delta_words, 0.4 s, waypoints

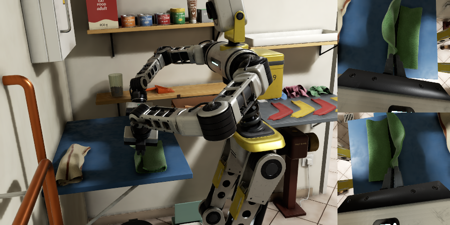R -146 511 1312, 0 82 -57, -98 -12 -18, 5. L -125 510 1114, -12 83 55, 99 12 3, 5. Base. Camera 588, -2 31 95, 100 5 0

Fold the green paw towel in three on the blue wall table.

R right 24 down 9 away 3 tipaway 1 ccw 9 tipleft 14 open 2 L right 23 down 11 away 3 tipnear 3 cw 9 tipleft 14 open 1 B500500500
